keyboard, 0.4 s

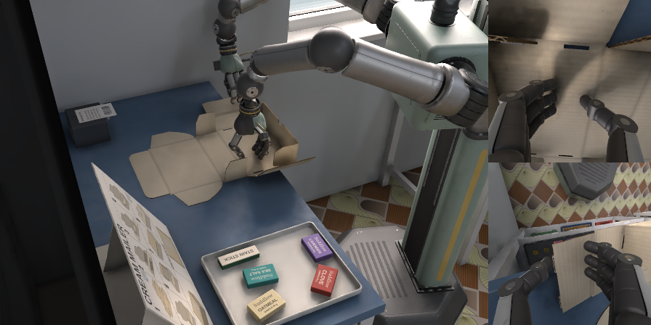R -16 993 1607, 16 93 -34, 38 -37 -85, 46, tips 0 -33 145, 23 30 146, 0 30 147, -23 30 146. L 29 1001 1301, 1 100 0, -92 1 -40, 33, tips 0 24 143, 23 -27 146, 0 -26 145, -23 -27 145. Base. Camera 1820, 1 62 78, 100 -1 0

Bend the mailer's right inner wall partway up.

R> d5 r26 s11 x3 thumb 0 2 -1 L> z5
